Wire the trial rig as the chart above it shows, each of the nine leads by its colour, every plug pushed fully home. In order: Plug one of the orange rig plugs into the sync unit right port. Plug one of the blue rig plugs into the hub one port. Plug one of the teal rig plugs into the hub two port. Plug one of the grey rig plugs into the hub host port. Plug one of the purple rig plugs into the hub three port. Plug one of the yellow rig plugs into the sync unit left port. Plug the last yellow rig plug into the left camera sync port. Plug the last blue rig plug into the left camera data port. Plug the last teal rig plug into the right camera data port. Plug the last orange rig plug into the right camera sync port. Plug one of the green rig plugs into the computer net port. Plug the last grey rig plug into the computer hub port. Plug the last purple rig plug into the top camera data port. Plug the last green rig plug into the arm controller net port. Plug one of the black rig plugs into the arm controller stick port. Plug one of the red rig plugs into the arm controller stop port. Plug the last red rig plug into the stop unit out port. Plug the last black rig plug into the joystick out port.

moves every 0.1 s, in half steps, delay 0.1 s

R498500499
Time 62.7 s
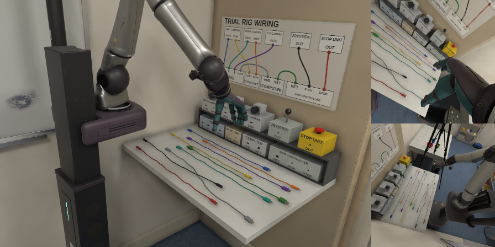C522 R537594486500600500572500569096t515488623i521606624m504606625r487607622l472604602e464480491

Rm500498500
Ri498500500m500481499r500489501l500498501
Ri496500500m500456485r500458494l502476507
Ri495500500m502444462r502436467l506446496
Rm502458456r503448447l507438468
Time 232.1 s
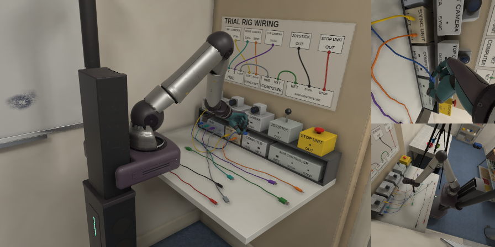C522 R573638573562572469545500589006t518531608i518558609m507545562r490543555l478542551e529530507

R398490572500450500500e488492510
R398490572502450500500
R399490570502448500500
R399492570500448500500
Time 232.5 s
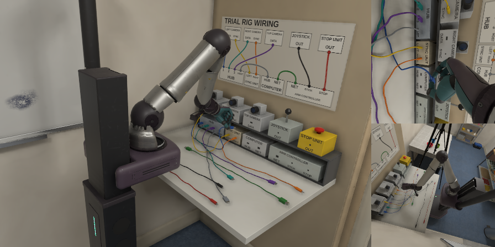C522 R557636585568572487519500598006t518531608i518558609m507545562r490543555l478542551e526528509

R399492570500448500500e495502513
R399492570500448500500t499511493r499500500e499506514
R401490570502448502500t499510493e501508515
R403490571502448502500t499511492i503484490e503510517
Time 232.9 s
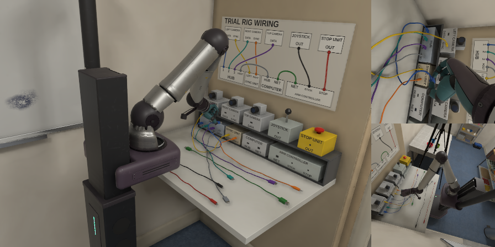C522 R541635598569572506491500600006t518531608i518558609m507545562r490543555l478542551e524528512

R403490571502450500500t500514491i504482488e502512521
R401492570500450500500t500516490i504480487e503516525
R403490571500448500500t501518488i504478484
R406490575500448500500t502520486i505476482
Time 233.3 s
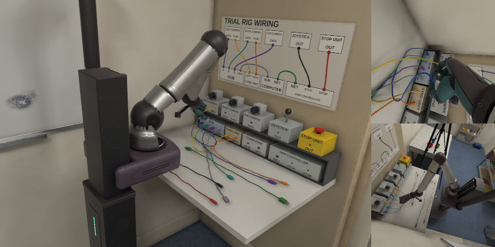C522 R526634610565572525464500593005t517531607i519558609m507545562r489543555l478542551e524530515

R417490590502452500500t502523485i505475480
R434492607502458500500
R468496622502470502500
R501498629
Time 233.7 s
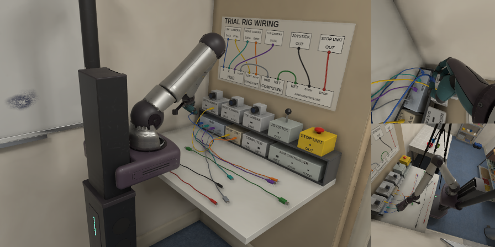C522 R513633626557572541441500581005t517532608i519558609m507545562r489543555l478542551e523532521

R533498621
R551496606500496500500
R555496582
R553496561
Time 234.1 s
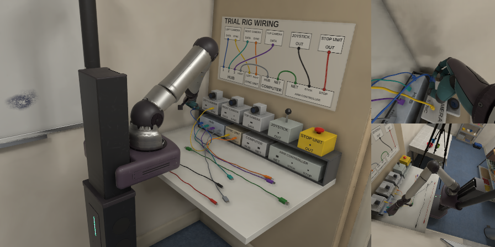C522 R517633645554572543437500578005t517532608i519559609m507545562r489543555l478542551e519537533

R544496543
R535496531
R523496517
Rt502519487i504477483
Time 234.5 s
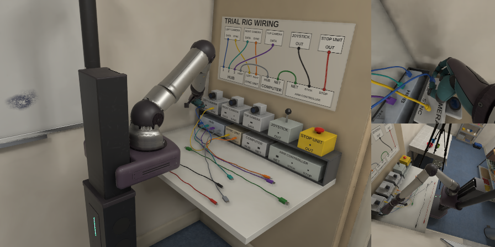C522 R524633653554572544437500577005t517532608i519559609m507545562r489543555l478542551e516541539

R504498501t502514490i504481487m500500499r500501499l500500499
Rt501510493i502485490
R500498498t501509494
Ri502485491
